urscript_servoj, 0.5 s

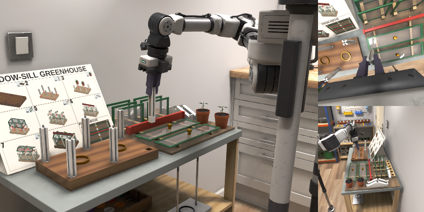R joints 53 107 -74 129 103 -89 81, 614 92 197, 18 -1 -98, -3 -100 0, 17. Torso joints 604. Base. Camera -202 957 446, 65 -72 -25, -74 -67 1
servoj([0.9271, 1.8676, -1.2995, 2.2599, 1.7918, -1.5552, 1.4055])
rq_move(215)
set_torso([0.604])
set_base([0.000, 0.000, 0.0000])

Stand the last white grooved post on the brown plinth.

servoj([0.6630, 1.8646, -1.3657, 2.3760, 1.7511, -1.5332, 1.7786])
rq_move(254)
set_base([0.000, 0.000, 0.0001])
